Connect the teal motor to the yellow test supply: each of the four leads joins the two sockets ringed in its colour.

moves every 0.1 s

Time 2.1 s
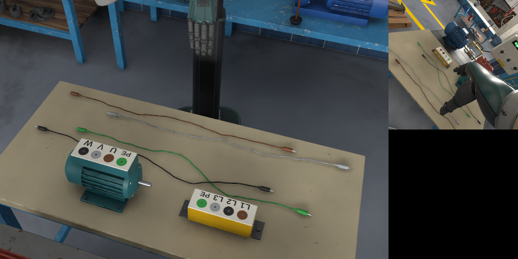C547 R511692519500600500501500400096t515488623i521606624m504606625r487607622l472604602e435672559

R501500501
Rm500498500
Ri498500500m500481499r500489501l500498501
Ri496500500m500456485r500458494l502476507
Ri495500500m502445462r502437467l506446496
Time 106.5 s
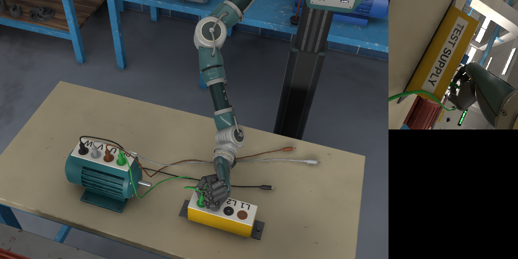C547 R506763425419522445556498417000t516536606i518557608m507545563r490543556l478542551e515700534

R501497501t501506497i501493497
Rt499500500i500500501
Rt499499500i500501500
Rt500498499i500501499
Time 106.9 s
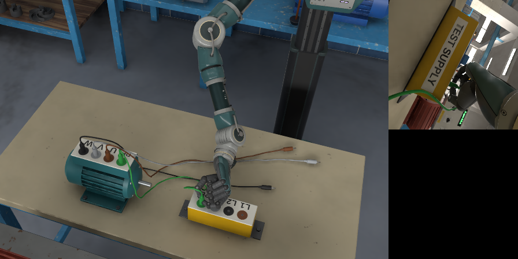C547 R506763425419522445556498417003t516534606i518559609m507545563r490543556l478542551e515700535

Rt500498499i500501499
Rt500495500i499506499m500500502r500499501l500499501
Rt500492502i499509499m500499506r500500503l500500503
Rt501495501i499506500r500498506l500499504
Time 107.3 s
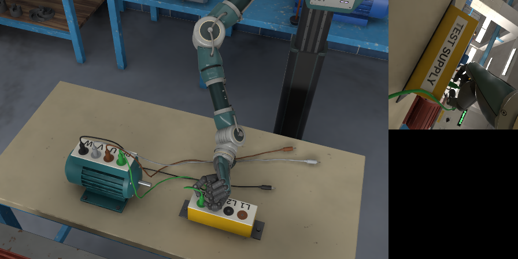C547 R506763425419522445556498417013t516527607i517566608m507544567r490543558l478542553e515700534

Rt501499500i500502500m500500506r500499503l501498506
Rt501502499m500500505r500497504l501497504
Ri500499500m500500505r500498504l500500502
Rl500500502
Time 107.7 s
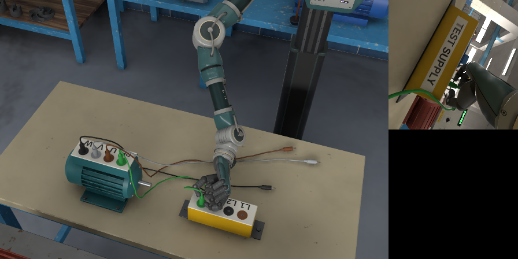C547 R506763425419522445556498417012t517528606i517566608m507544573r490539564l478540558e515700534

hold
Rr500501501
Rr500501501
R503498503
R506497505
R511495508
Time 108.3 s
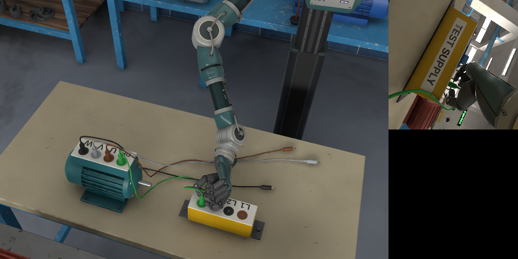C547 R507762425419522445556498417012t517528606i517566608m507544574r490540566l478540559e514700535

R516494510500501499500t500498501i500501500
R521493514501501497500
R525492516501502495500
R529492518502503492500e495494502
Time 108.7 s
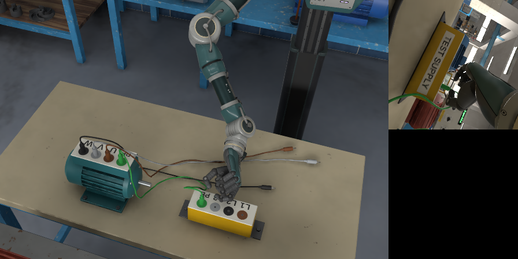C547 R515760431420526447555497416014t517526607i517567608m507544574r490540566l478540559e511698537

R531493518503504489500
R532494518504505486500
R532496518504506483500
R532496518504507483500
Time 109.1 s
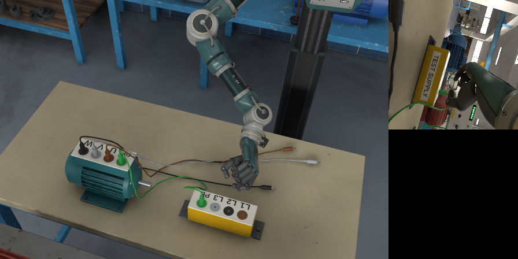C547 R528758438423544454547491412014t517526607i517567608m507544574r490540566l478540559e510697539

R532496518504507483500
R533496518505506483500e500498499
R532495518505506482500e500498498
R532495518504506482500e501500499
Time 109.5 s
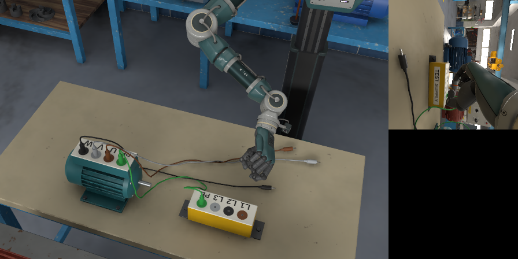C547 R542757446434566464536486408014t517526607i517567608m507544574r490540566l478540559e510697538

R532497518504506483500
R532498518504506483500
R532500518505506483500
R531504518505506482500
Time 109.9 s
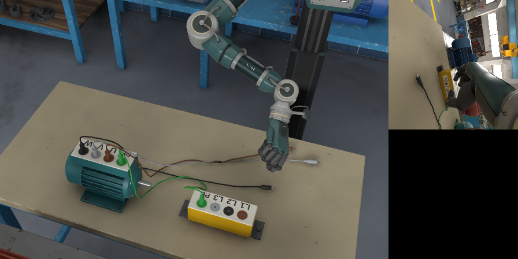C547 R556757454450583474523484404014t517526607i517567608m507544574r490540566l478540559e511699539

R531506517504506482500
R531509518504506483500e506510500
R532510518505506483500
R531512518505506483500
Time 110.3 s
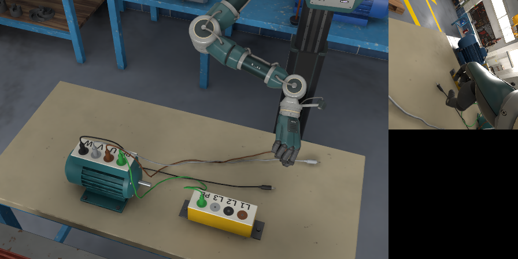C547 R569761461471594483510486402014t517526607i517567608m507544574r490540566l478540559e513703539

R531512518504506483500
R531512519504506482500
R531512519505506482500
R531512518505506483500
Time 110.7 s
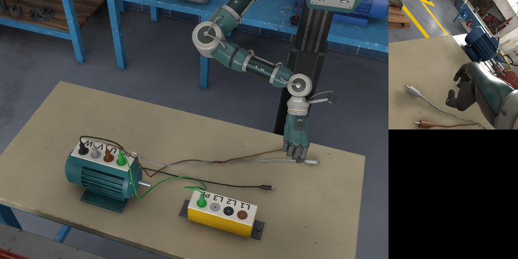C547 R583766469496600491498491400014t517526607i517567608m507544574r490540566l478540559e516711542

R530513517504506483500e507514507
R526515516503506485500
R522517514503505488500
R516517510502503491500
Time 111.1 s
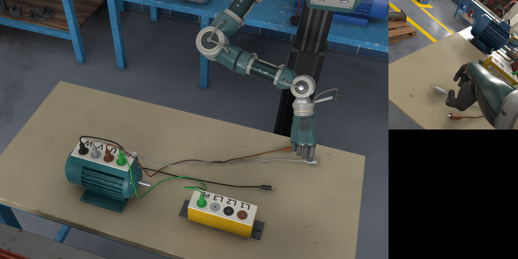C547 R595773476517598496489498401014t517526607i517567608m507544574r490540566l478540559e519717545

R510515506501501494500
R505512503
R502508501
hold
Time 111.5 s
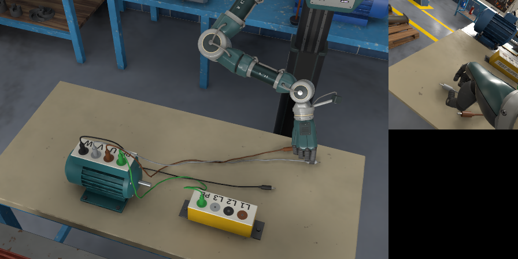C547 R598778477522597497488500401014t517526607i517567608m507544574r490540566l478540559e521720548

hold
hold
R501503500
R501507500
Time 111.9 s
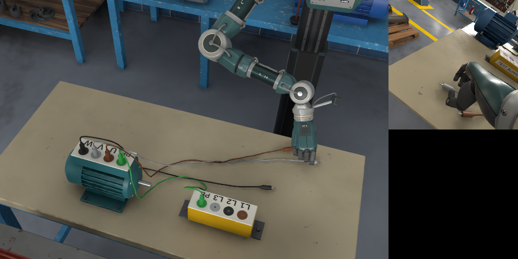C547 R597779477522597497488500401014t517526607i517567608m507544574r490540566l478540559e521720548

R500512501
R500515501
R500517501
R501515501e503503500
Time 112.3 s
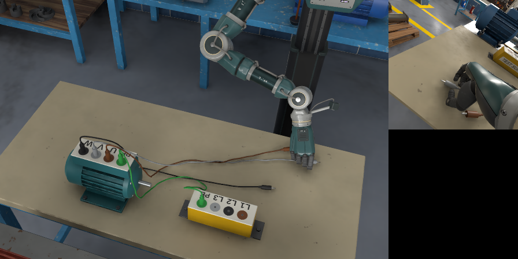C547 R597786477522597497488500401014t517526607i517567608m507544574r490540566l478540559e522723549

R501510500
R501506500
hold
Rt500505500i500495500
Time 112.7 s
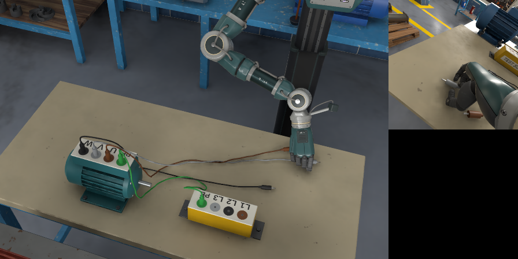C547 R597787477523597497488500401013t517527606i517567608m507544574r490540566l478540559e523723549

hold
Ri500495500
Ri500495500
hold
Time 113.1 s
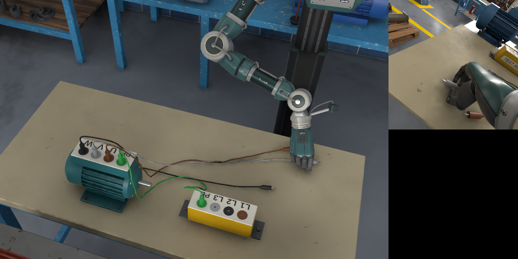C547 R597787477523597497488500401006t517531605i518560607m507544574r490540566l478540559e523723549

Rt500502501i500496500
Rt500503501i500496501
Rt500502501i500501500
Rt500501500i500499499
Rt500502499i500497498m500500497r500500498l501500498
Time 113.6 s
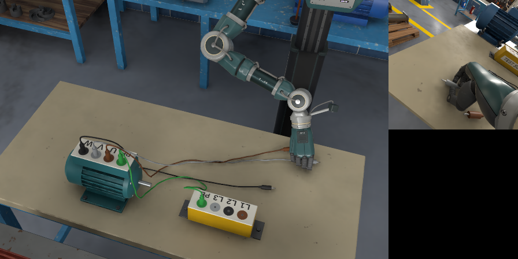C547 R597787477523597497488500401003t518533605i518559607m507544574r490540566l478540559e523723549

Rt500503499i501494498r500500497
Rm500500497l501500497
R501503502t500504499m500500497r500500497
R501502502i501494498m500500497r500500497l500500498
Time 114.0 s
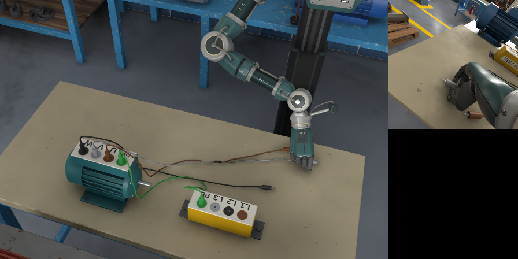C547 R597787477522597497488499401002t518534605i518558607m507544570r490540562l479540556e523723549

R501498502m500500497r500500497l500500498
R501493502
R501486501t500503499i501495498m500500497r500500497l500501498
R501481501t500501499i501497498m500500497l500501498
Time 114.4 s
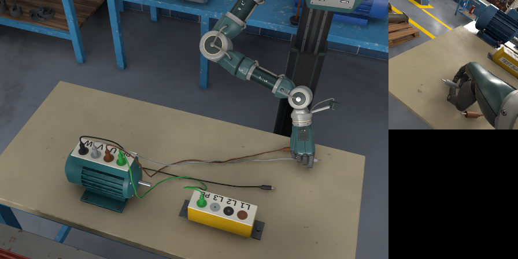C547 R597783477522597497488500401002t518534606i518558608m507544566r491540559l479540554e522722549

R501481501i501497499m500501498r499501499
R501486501r499502500
R501491500m500500501l500500501
R501496500t500500499r500501501
